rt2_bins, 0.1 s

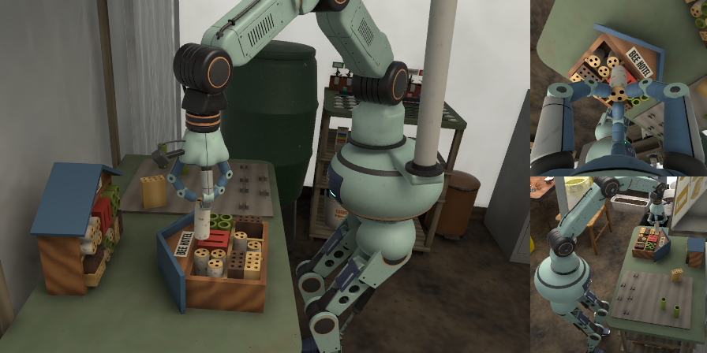R 439 411 194, 0 -1 -100, 21 -98 1, 23, tips 0 -20 133, 17 9 133, -17 9 133. Base. Camera 407 1110 581, -11 -90 -43, -99 9 7

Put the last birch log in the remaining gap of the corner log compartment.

0 130 140 126 128 128 123 241 128 127 129 129 128 129 127 128 129 128 128 128
